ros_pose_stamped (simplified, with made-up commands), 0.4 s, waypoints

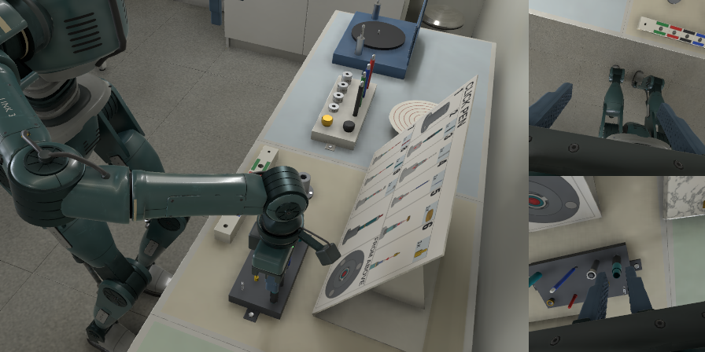R 574 -249 98, 0 1 -100, 0 -100 -1, 24. L 305 178 337, 0 0 -100, 0 -100 0, 110. Base. Camera 696 -703 803, -22 67 -70, 94 35 4
right_pose: {position: {x: 0.5740, y: -0.2492, z: 0.0979}, orientation: {x: -1.000, y: 0.000, z: -0.002, w: 0.006}}
right_gripper: {position: 0.0236}
left_pose: {position: {x: 0.3048, y: 0.1778, z: 0.3372}, orientation: {x: 1.000, y: 0.001, z: 0.000, w: 0.001}}
left_gripper: {position: 0.1100}
base: {forward: 0.0000, left: 0.0000, turn_left: 0.000}

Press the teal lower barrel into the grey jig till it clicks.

right_pose: {position: {x: 0.5737, y: -0.2488, z: 0.0883}, orientation: {x: -1.000, y: 0.000, z: -0.003, w: 0.006}}
left_pose: {position: {x: 0.3047, y: 0.1778, z: 0.3373}, orientation: {x: 1.000, y: 0.001, z: 0.000, w: 0.001}}
